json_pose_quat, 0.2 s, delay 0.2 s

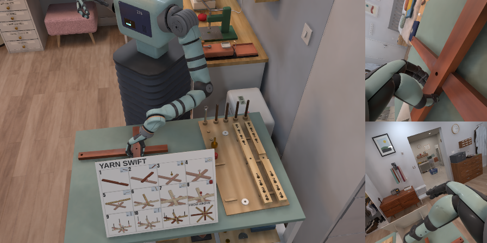R 342 72 596, -2 91 -41, 100 4 4, 81, tips 13 -10 103, 18 89 104, 3 90 105. L 466 299 26, 27 23 -93, -66 75 0, 26, tips 13 -20 104, 19 -59 105, 5 -58 105. Base. Camera 1091 1012 1185, -56 -41 -72, -59 81 -1
{"right": {"position": [0.342, 0.072, 0.596], "rotation": [0.377, -0.575, -0.614, -0.388], "gripper": 0.081, "thumb": [0.013, -0.010, 0.103], "index": [0.018, 0.089, 0.104], "middle": [0.003, 0.090, 0.105]}, "left": {"position": [0.466, 0.299, 0.026], "rotation": [0.172, -0.346, 0.920, 0.063], "gripper": 0.026, "thumb": [0.013, -0.020, 0.104], "index": [0.019, -0.059, 0.105], "middle": [0.005, -0.058, 0.105]}, "base": [0.000, 0.000, 0.000]}

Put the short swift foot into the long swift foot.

{"left": {"position": [0.464, 0.298, 0.026], "gripper": 0.011, "thumb": [0.015, -0.046, 0.096], "index": [0.019, -0.046, 0.102], "middle": [0.005, -0.045, 0.100]}}
